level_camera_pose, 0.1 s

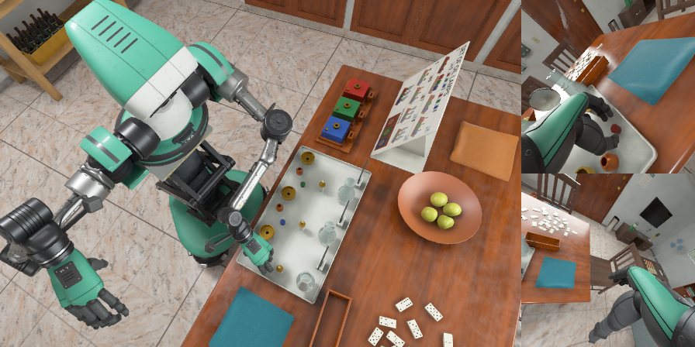R -378 657 97, 0 100 0, 53 0 -85, 96, tips 15 -12 123, 21 106 124, 4 106 125, -13 107 122, -28 104 102. L -112 1056 227, 5 100 -4, -68 6 73, 33, tips 15 -23 124, 23 -72 125, 6 -71 125, -10 -40 66, -21 -39 60. Base. Camera 1092, -9 88 47, 99 10 0
R405664274500600500553500415096t500500500i500500500m500500500r500500500l500500500 L472764307505600496432506573033t500500500i500500500m500500500r500500500l500500500 B500500500

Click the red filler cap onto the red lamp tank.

L472767307505600495432507573026t500496500i500504500m500505500
